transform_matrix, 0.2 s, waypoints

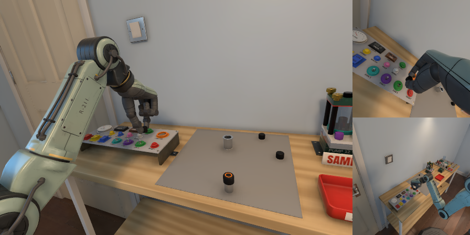R 503 170 107, 1 -1 -100, 91 42 0, 5, tips 20 40 148, 21 74 150, 8 53 77, -13 51 68. Camera 244 -344 333, 57 74 -35, 76 -64 -12
matrix: -0.419 0.908 0.007 0.503 0.908 0.419 -0.006 0.170 -0.008 0.004 -1.000 0.107; gripper: 0.005; thumb: 0.020 0.040 0.148; index: 0.021 0.074 0.150; middle: 0.008 0.053 0.077; ring: -0.013 0.051 0.068

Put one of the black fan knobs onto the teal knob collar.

matrix: -0.421 0.907 0.002 0.473 0.907 0.421 0.000 0.214 -0.001 0.002 -1.000 0.107; gripper: 0.000; thumb: 0.021 0.049 0.146; index: 0.023 0.064 0.147; middle: 0.008 0.053 0.076
